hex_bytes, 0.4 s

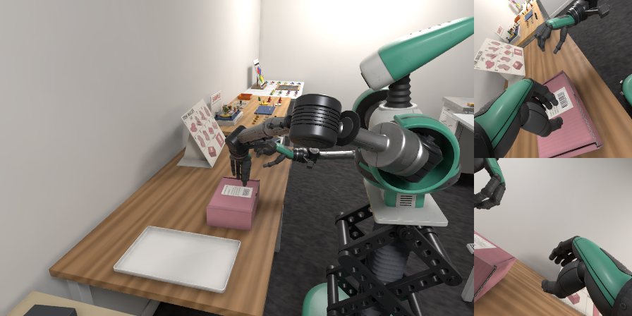R 117 525 1181, -84 54 1, -54 -84 2, 42, tips 15 18 125, 21 75 125, 4 75 125, -12 76 122, -28 77 110. L 34 495 936, 1 100 -1, -11 -1 -99, 23, tips 15 -28 124, 21 -66 126, 4 -66 126, -12 -67 122, -28 -69 109. Base. Camera 1437, 0 40 92, 100 -1 0

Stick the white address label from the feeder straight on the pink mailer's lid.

80080080080080080091880080080080080080080080080080080080080080080082EAAC78D800800800A257FD82F8017FD7CA8007FF7C97FD8007CC8017FF7CE801800800800
